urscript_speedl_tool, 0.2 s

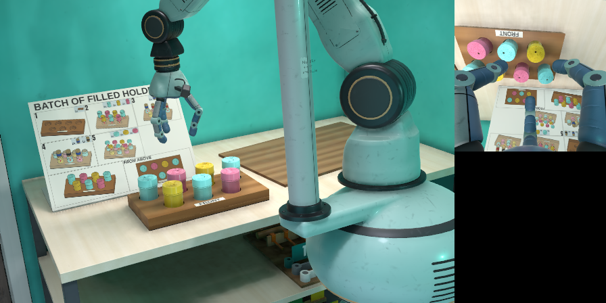R -147 383 1273, 1 100 1, -100 1 1, 71, tips 0 -43 146, 38 21 146, -38 22 147. Base. Camera 602, -2 33 95, 100 5 0

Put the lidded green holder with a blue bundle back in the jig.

speedl(in_tool([0.002, -0.004, -0.006, 0.00, 0.00, 0.00]), a=5)
rq_move(127)
set_thumb([0.000, 0.000, 0.000])
set_index([0.000, 0.000, 0.000])
set_middle([0.000, 0.000, 0.000])
set_base([0.000, 0.000, 0.00])
